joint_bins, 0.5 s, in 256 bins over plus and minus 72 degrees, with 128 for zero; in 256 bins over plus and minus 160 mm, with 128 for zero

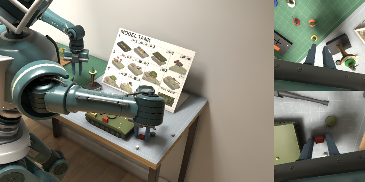R joints 95 44 -119 107 -95 65 24, 426 -200 19, 1 -1 -100, 64 -77 1, 34. L joints 95 70 -106 134 -96 81 -57, 317 258 93, -1 0 -100, 86 -51 -1, 19. Torso joints 371. Base. Camera -118 -1010 888, 44 71 -56, 87 -48 7

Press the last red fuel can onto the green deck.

127 128 128 127 128 128 128 38 128 128 128 128 128 128 128 45 128 128 128 128
